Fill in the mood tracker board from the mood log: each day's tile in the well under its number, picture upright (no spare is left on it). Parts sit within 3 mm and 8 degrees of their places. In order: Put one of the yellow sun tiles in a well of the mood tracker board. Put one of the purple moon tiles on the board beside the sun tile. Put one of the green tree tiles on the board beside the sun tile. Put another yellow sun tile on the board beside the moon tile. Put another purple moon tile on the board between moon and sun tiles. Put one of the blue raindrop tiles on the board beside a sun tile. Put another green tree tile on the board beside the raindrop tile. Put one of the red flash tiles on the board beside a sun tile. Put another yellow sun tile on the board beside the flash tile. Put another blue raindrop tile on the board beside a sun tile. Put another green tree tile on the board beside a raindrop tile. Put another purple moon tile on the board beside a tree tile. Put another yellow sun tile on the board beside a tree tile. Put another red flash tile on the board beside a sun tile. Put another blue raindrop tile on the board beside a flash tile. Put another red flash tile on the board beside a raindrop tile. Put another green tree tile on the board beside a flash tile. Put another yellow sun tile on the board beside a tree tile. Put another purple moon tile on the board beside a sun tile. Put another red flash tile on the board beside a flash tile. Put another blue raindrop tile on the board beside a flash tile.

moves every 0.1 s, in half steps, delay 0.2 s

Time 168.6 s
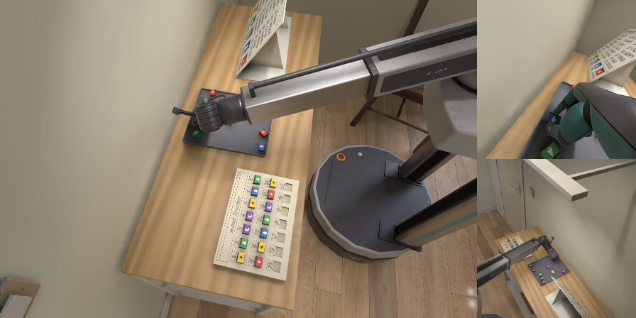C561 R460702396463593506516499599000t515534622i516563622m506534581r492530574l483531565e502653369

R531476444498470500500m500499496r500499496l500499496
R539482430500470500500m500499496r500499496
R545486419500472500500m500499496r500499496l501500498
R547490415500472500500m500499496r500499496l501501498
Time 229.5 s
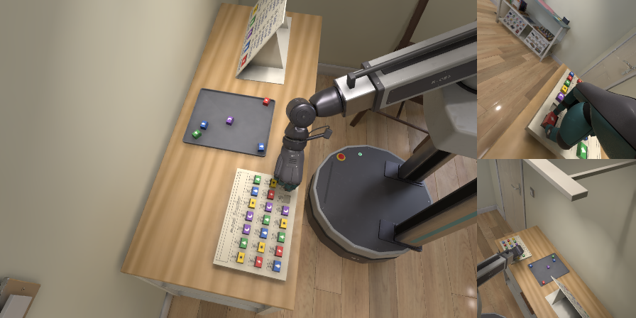C561 R536700335499600501484500401005t516529622i515564622m507532570r492529564l483531556e561644369

hold
R498502500500498500500t501516494
R498506500
R498508500500498500500
R498506502t501512496i502491498r500500499
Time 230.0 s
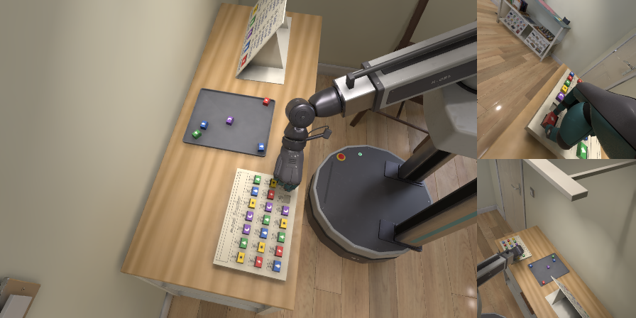C561 R536701335499600501485501401005t516529622i515564622m507532570r492529564l483531556e561644369

R500508502t500504499i500497499
R500510502t500499500i500499500r499500500
R500508502i499500500r499500500
Rt500499500r500500499
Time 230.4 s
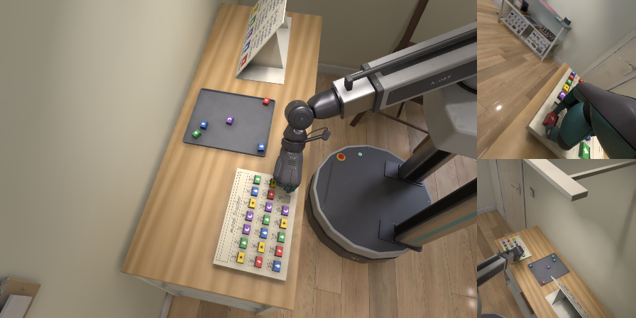C561 R536703335499600501486501401006t515528622i515565623m507532570r492529564l483531556e560645368

Ri500501500r500500499
Rt501497500i500503500
Rt501493500i500508500m500500503r500500503l500500504
Rt500490500i500510500m500501506r500499505l500500505
